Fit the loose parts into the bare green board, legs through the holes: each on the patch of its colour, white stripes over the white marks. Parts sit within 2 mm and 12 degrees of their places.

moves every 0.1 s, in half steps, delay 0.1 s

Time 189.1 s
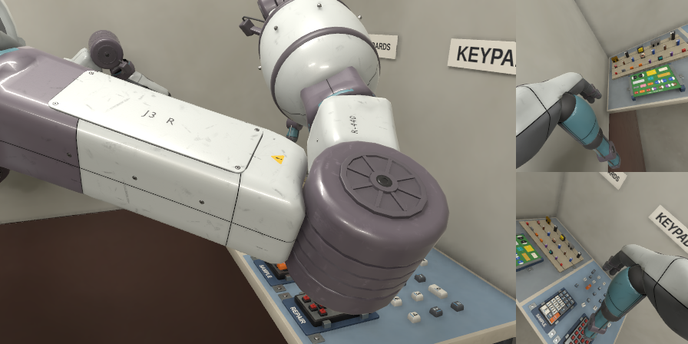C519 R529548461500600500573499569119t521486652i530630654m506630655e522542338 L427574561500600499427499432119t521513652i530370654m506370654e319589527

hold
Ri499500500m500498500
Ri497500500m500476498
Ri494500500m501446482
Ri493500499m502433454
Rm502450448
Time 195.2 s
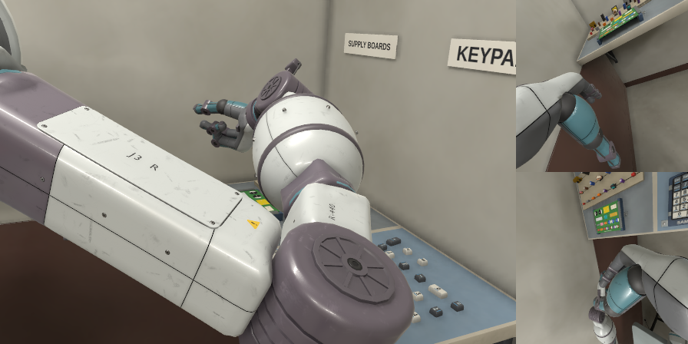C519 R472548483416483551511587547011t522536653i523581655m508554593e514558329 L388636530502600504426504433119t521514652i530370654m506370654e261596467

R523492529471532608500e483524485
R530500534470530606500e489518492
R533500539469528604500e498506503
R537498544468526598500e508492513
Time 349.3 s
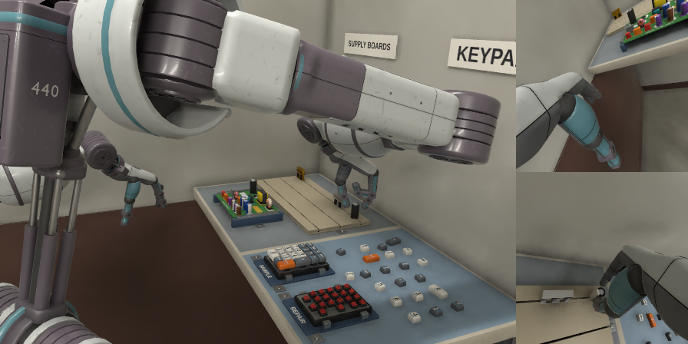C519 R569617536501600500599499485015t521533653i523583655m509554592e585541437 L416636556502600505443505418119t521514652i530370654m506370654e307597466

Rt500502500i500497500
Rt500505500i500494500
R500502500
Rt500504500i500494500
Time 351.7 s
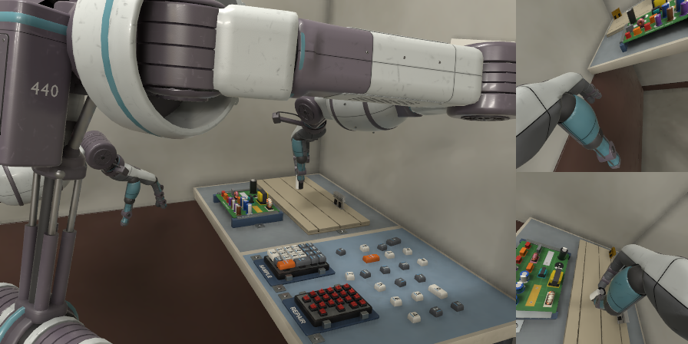C519 R529602553501600500492500600006t521539653i524574655m509555579e591522430 L416636556501600504443505418119t521514652i530370654m506370654e308597466

R447502527501428504500e485458556
R450504525501432504500
R451506523501434502500
R450508525501434502500e475552551
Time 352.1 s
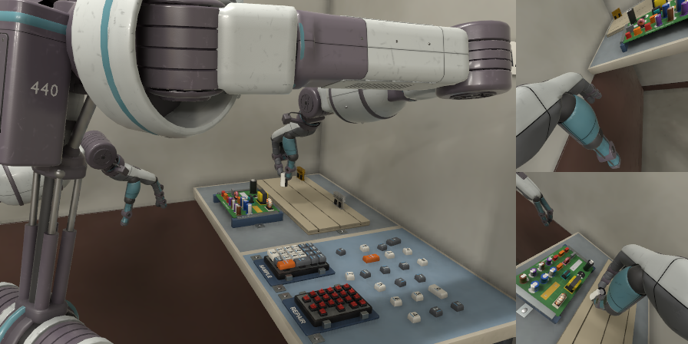C519 R519602558500600501445500584006t521539653i524574655m509555579e589514440 L416636556501600505443505418119t521514652i530370654m506370654e308597466

R446510526500430503500e466592553
R443514526500426503500e456612559
R441522527500420500500e440594578
R440530528500420500500e432564593
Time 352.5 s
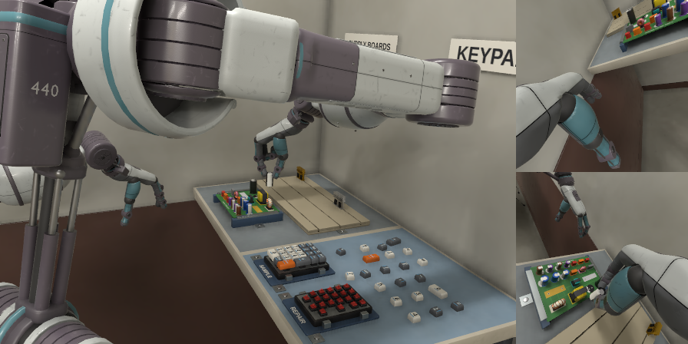C519 R508605562499600501412499548006t521539653i524574655m509555579e582529451 L416636556501600504443504418119t521514652i530370654m506370654e308597466

R453534522500440500500e443536575
R472538511500466500500
R493522504
hold
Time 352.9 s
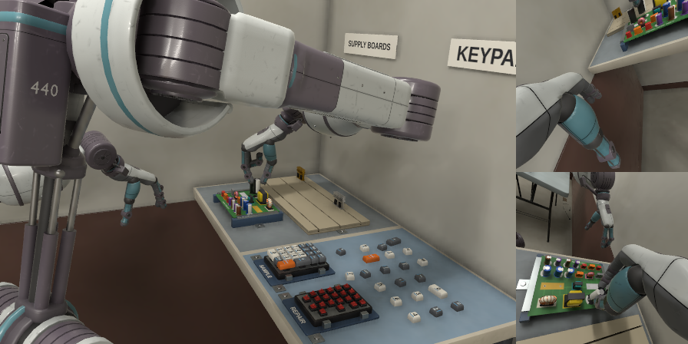C519 R500611566498600500401498513006t521539653i524574655m509555579e572539465 L416636556502600504443504418119t521514652i530370654m506370654e308597466

R502500499499500498500
R500500500
hold
R503504500500502500500t502510498i501491498
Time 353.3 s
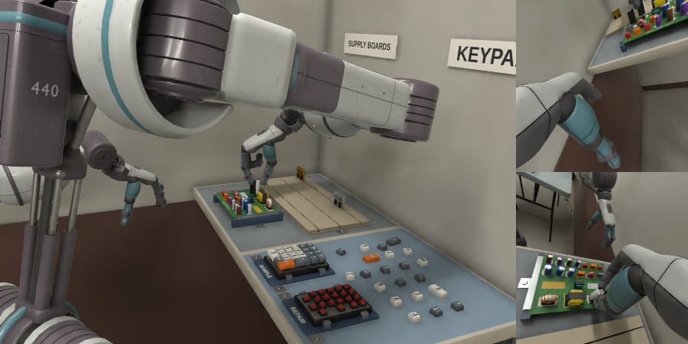C519 R500612566499600500401499513006t521539653i524574655m509555579e571540466 L416636556502600505443505418119t521514652i530370654m506370654e308597466

R504504499500504500500
R505506496500504500500
R502506499
R500506500
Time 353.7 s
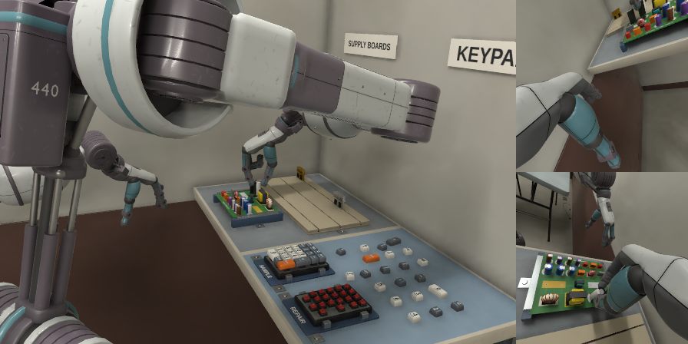C519 R500613565499600500401499515006t522539653i524575655m509555579e571540465 L416636556502600505443505418119t521514652i530370654m506370654e308597466

R498504501
R500504500
R500504500
hold
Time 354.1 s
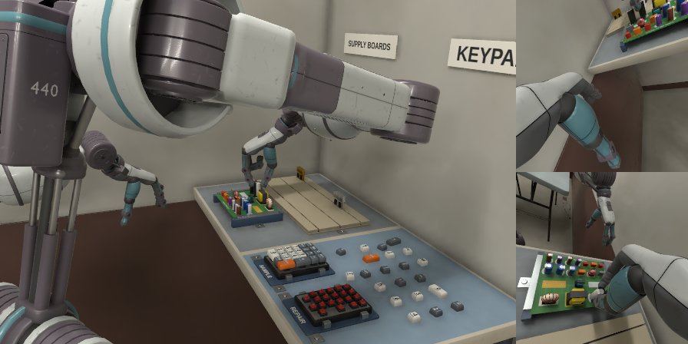C519 R500613566499600500401499515005t522539653i524575655m509555579e571540465 L416636556502600505443505418119t521514652i530370654m506370654e308597466

hold
hold
R500498500
R500494500
hold
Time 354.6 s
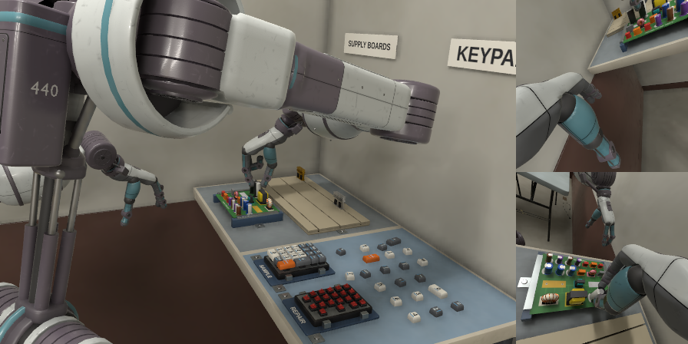C519 R500613566499600500401499515006t522539653i524575655m509555579e571540465 L416636556502600504443505418119t521514652i530370654m506370654e308597466

hold
hold
R498500501500498500500
R497500503500494500500
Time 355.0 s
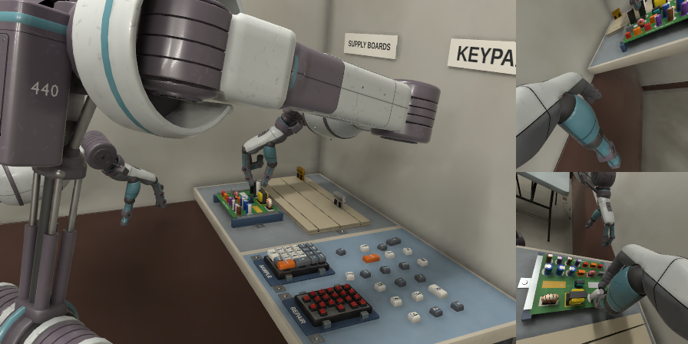C519 R500612566499600500401499515006t522539653i524575656m509555579e571540465 L416636556502600504443505418119t521514652i530370654m506370654e308597466

hold
R498502501
hold
R500504500
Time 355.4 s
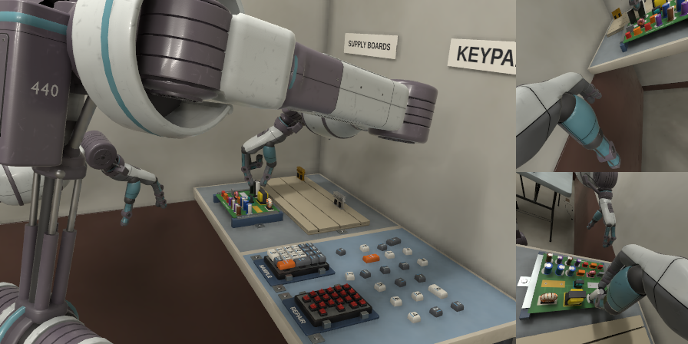C519 R500613566499600500401499512006t522539653i524575656m509555579e570540466 L416636556502600504443505418119t521514652i530370654m506370654e308597466

R500504500
R500506500
hold
hold
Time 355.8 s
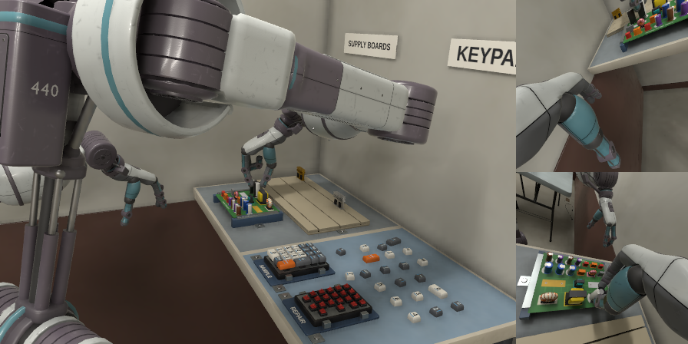C519 R500613566499600500401499512006t522539653i524575656m509555579e570541466 L416636556502600504443505418119t521514652i530370654m506370654e308597466

hold
R500504500t501507498i501492498
R500508500t500502499i500497499
Rt500499500i500501500
R500500500
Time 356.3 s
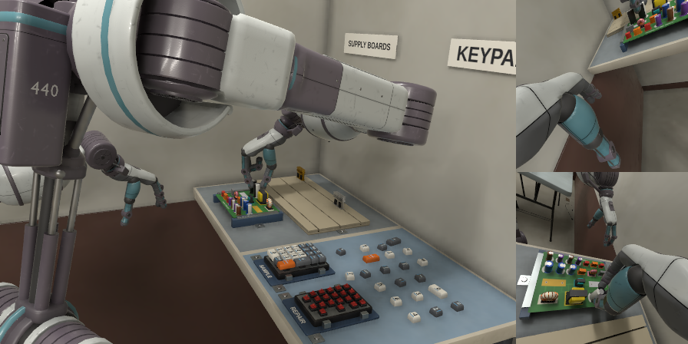C519 R500614566499600500401499512007t522538653i524575655m509555579e570541466 L416636556502600504443505418119t521514652i530370654m506370654e308597466

Ri500501500
Rt500499500i500501500
Rt500497500i499503500
Rt500493500i499508499m500499503
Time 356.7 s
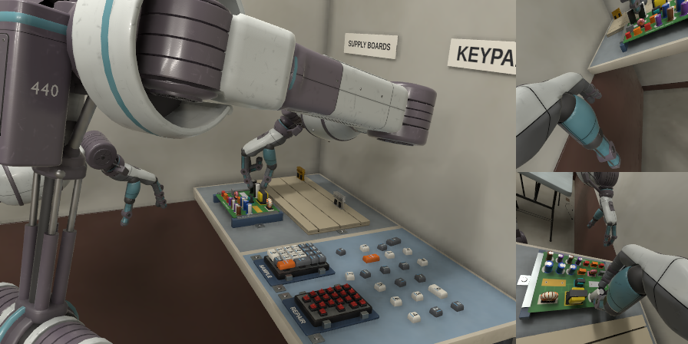C519 R500614566499600500401499512009t522537653i524577656m509555579e570541466 L416636556502600504443505418119t521514652i530370654m506370654e308597466

Rt500495500i499506499m500500505
Rt500501500i500500499m500497507
R504486499500502500500t499500500i499500500m500499509
R513468497500506500500t500497500i500503500m500498506e515478490
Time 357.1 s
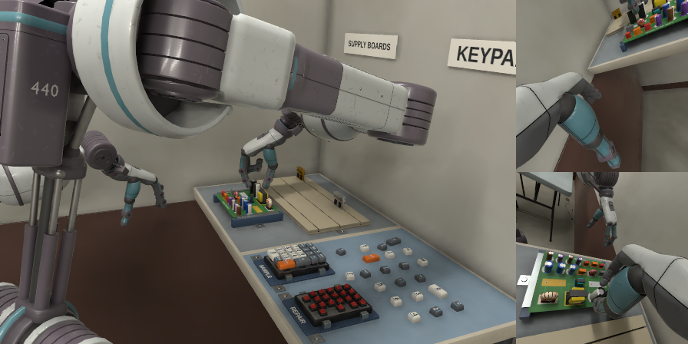C519 R500614566499600500401499512014t522533653i523582655m509553585e570541466 L416636556502600504443505418119t521514652i530370654m506370654e308597466

R544458493500520500500t500492500i499508500m500500503e534468466
R579464487500540500500t500489500i499510500m500500503e550468436
R611476481500556500500t500488500i499511500e560474411
R623482481500562500500t500492500i499508500m500501502e558472402
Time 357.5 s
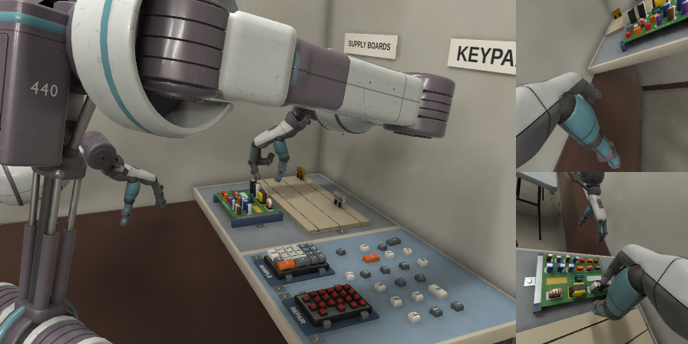C519 R511607564500600500405500531026t521525653i522591655m509553590e576536459 L416636556502600504443505418119t521514652i530370654m506370654e307597466

R628492480500564500500m500502502e551474403
R625498479502564499500e544476407
R623504481502562499500e536478413
R622508482502562499500e530478421
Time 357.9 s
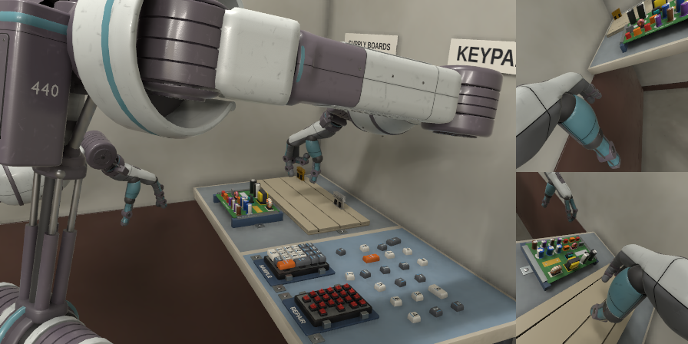C519 R536606560500600500427500569036t521519653i521597655m509555593e586531440 L416636556502600504443505418119t521514652i530370654m506370654e308596466

R612512483500556500500e522482436
R596520483500548500500e515488450
R567526489500536500500
R540530494500522497500
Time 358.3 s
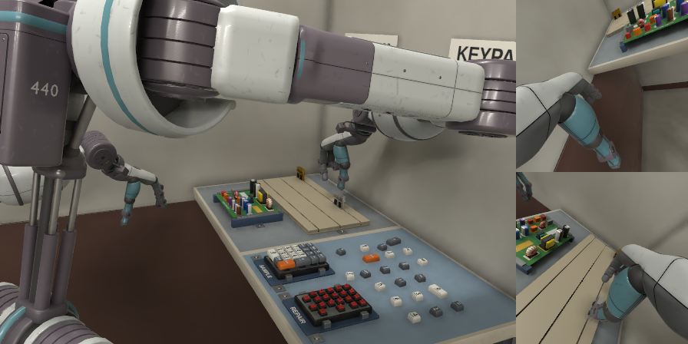C519 R557608557499600500457500590036t521519653i521597655m509555593e591528427 L416636556502600505443505418119t521514652i530370654m506370654e308596466

R516524497500510497500
R506512500
hold
hold
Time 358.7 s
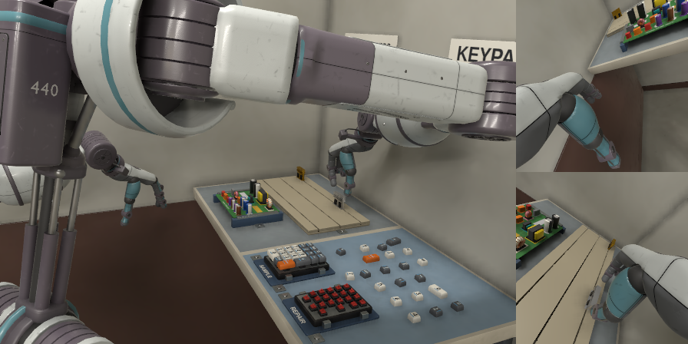C519 R561612557500600500464500593036t521519653i521597655m509555593e591528425 L416636556502600505443505418119t521514652i530370654m506370654e308596466

R499508498
R500518500
R500524500
R501522502
R500516500
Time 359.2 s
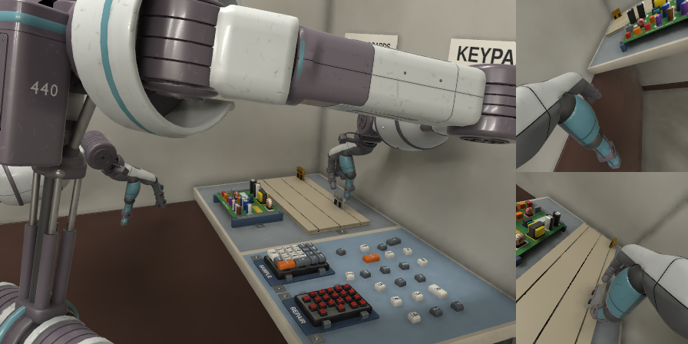C519 R561615557500600500464500593036t521519653i521597655m509555593e591530425 L416636556502600504443505418119t521514652i530370654m506370654e308596466

R500512500
R500506500
hold
hold
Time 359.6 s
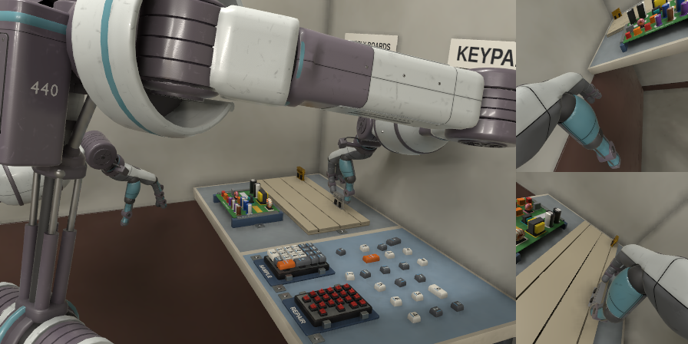C519 R561617557500600500464500593036t521519653i521597655m509555593e591531426 L416636556502600504443505418119t521514652i530370654m506370654e308596466

hold
R500502500t500505500i500496500
Rt500507500i500495500
Ri500495500
Rt500505500i501495500
Rt500500499i500498500
